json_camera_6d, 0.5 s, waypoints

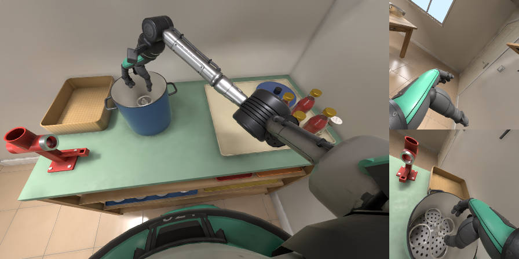R -201 -161 531, -4 58 81, -94 -30 17, 58, tips 15 10 125, 24 83 126, 6 83 126, -10 40 66, -22 40 59. L -651 110 262, -60 -42 68, 78 -51 38, 96, tips 15 12 123, 21 -106 124, 4 -106 125, -13 -107 122, -28 -104 102. Base. Camera 542, 1 -57 -82
{"right": {"position": [-0.201, -0.161, 0.531], "rotation": [-0.341, 0.758, -0.556, -0.939, -0.298, 0.170], "gripper": 0.058, "thumb": [0.015, 0.010, 0.125], "index": [0.024, 0.083, 0.126], "middle": [0.006, 0.083, 0.126], "ring": [-0.010, 0.040, 0.066], "little": [-0.022, 0.040, 0.059]}, "left": {"position": [-0.651, 0.110, 0.262], "rotation": [-0.185, -0.751, -0.633, 0.775, -0.508, 0.376], "gripper": 0.096, "thumb": [0.015, 0.012, 0.123], "index": [0.021, -0.106, 0.124], "middle": [0.004, -0.106, 0.125], "ring": [-0.013, -0.107, 0.122], "little": [-0.028, -0.104, 0.102]}, "base": [0.000, 0.000, 0.000]}

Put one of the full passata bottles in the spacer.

{"right": {"position": [-0.147, -0.202, 0.472], "rotation": [-0.341, 0.757, -0.557, -0.939, -0.296, 0.173], "gripper": 0.058, "thumb": [0.015, 0.010, 0.125], "index": [0.024, 0.082, 0.126], "middle": [0.006, 0.083, 0.126], "ring": [-0.010, 0.040, 0.066], "little": [-0.021, 0.039, 0.058]}, "left": {"position": [-0.650, 0.110, 0.262], "rotation": [-0.185, -0.751, -0.633, 0.775, -0.508, 0.376], "gripper": 0.096, "thumb": [0.015, 0.012, 0.123], "index": [0.021, -0.106, 0.124], "middle": [0.004, -0.106, 0.125], "ring": [-0.013, -0.107, 0.122], "little": [-0.028, -0.104, 0.102]}, "base": [0.000, 0.000, 0.000]}
